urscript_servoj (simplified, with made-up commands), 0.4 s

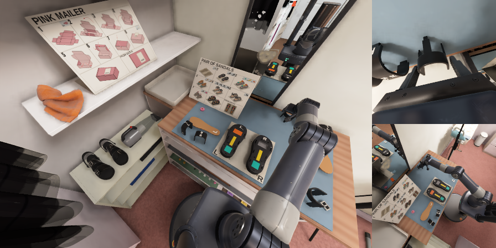R joints 5 80 21 2 42 -3, 871 -66 66, 60 -3 -80, 5 100 0, 79. Torso joints 511. Base. Camera 3 196 707, 48 34 -81, 58 -82 0
servoj([0.0875, 1.3984, 0.3605, 0.0322, 0.7361, -0.0552])
rq_move(72)
set_torso([0.511])
set_base([0.000, 0.000, 0.0000])

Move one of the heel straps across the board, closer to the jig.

servoj([0.0883, 1.4002, 0.3559, 0.0325, 0.7395, -0.0562])
rq_move(165)
